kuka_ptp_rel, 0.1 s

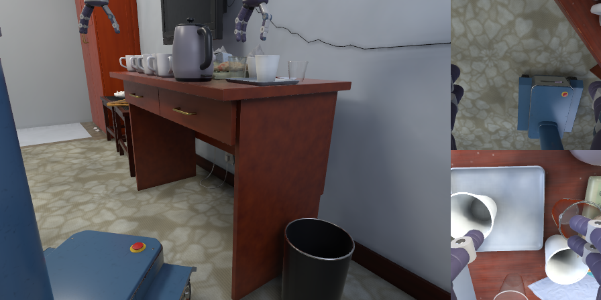R joints 141 40 99 -40 -45 -40, 495 -402 902, -5 7 -100, 71 70 1, 88, tips 0 -53 146, 12 52 147, -12 52 147. L joints 123 0 67 0 -56 90, 659 225 940, -1 0 -100, 0 -100 0, 126, tips 0 75 145, 12 -74 147, -12 -74 147. Torso joints 724. Camera -422 -472 825, 94 15 -32, 17 -99 1

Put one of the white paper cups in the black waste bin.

R: PTP_REL {A1 1.44, A2 4.48, A3 0.84, A4 -4.54, A5 -1.29, A6 4.00}
R: GRIP(89.8)
L: PTP_REL {A1 -0.04, A2 0.01, A3 -0.06, A4 0.00, A5 -0.02, A6 -0.01}
